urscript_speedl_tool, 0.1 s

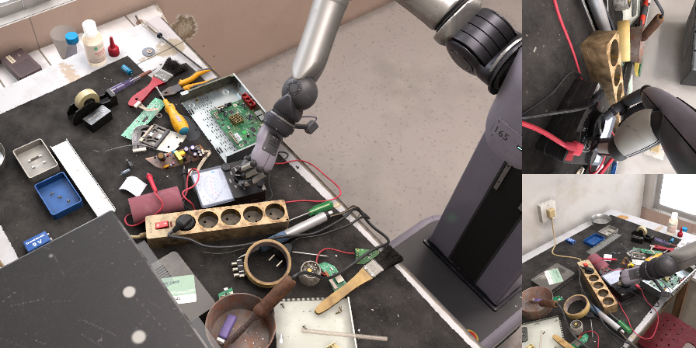R 5 950 730, -61 79 4, -7 0 -100, 18, tips 12 18 104, 13 60 105, 5 38 53, -8 35 48. Camera 997, 3 79 61, 100 -4 0

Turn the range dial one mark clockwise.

speedl(in_tool([0.000, 0.000, 0.000, 0.00, 0.00, 0.00]), a=5)
rq_move(244)
set_thumb([0.000, -0.015, 0.005])
set_index([0.000, 0.015, 0.005])
set_middle([0.000, -0.006, 0.018])
set_ring([0.000, 0.008, 0.013])
